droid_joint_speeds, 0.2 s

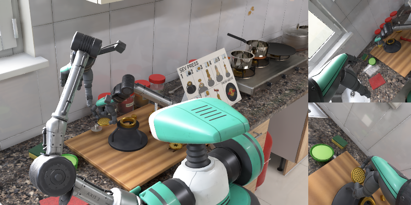R joints 96 28 -55 90 57 -91 37, 627 -74 147, 0 0 -100, 97 23 1, 31, tips 16 15 109, 16 78 108, 7 44 64, -10 43 57, -22 41 52. L joints 155 46 -73 87 108 -110 35, 402 182 444, 0 -1 -100, -96 29 -1, 96, tips 15 12 123, 21 -106 124, 4 -106 125, -13 -107 122, -28 -104 102. Torso joints 154. Base. Camera -456 780 972, 61 -64 -47, -71 -70 4

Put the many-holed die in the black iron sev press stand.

[-0.10, 0.57, 0.37, 0.52, 0.49, -0.14, -0.40, 0.83, 0.000, 0.000, 0.000, 0.000, 0.000, 0.000, 0.000, 0.000, 0.000, 0.000, 0.000, 0.000, 0.000, 0.000, 0.000, 0.00, 0.00, 0.00, -0.01, 0.00, 0.00, -0.01, 0.00, 0.000, 0.000, 0.000, 0.000, 0.000, 0.000, 0.000, 0.000, 0.000, 0.000, 0.000, 0.000, 0.000, 0.000, 0.000, -0.001, 0.000, 0.000, 0.00]
